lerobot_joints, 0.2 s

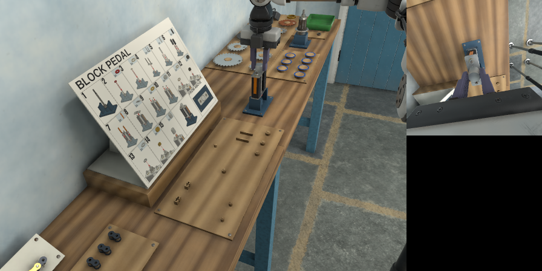R joints 85 99 -90 95 99 -89 98, 668 -327 146, 0 0 -100, -100 -2 0, 26. Torso joints 687. Camera 354 624 643, 39 -69 -61, -89 -45 -7
{"j1.pos": 85.1, "j2.pos": 99.3, "j3.pos": -90.1, "j4.pos": 94.8, "j5.pos": 99.0, "j6.pos": -88.9, "j7.pos": 98.5, "grip.pos": 23, "t1.pos": 687.3}

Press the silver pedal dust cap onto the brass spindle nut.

{"j1.pos": 84.9, "j2.pos": 99.4, "j3.pos": -90.0, "j4.pos": 94.4, "j5.pos": 99.2, "j6.pos": -89.2, "j7.pos": 98.2, "grip.pos": 32, "t1.pos": 687.7}
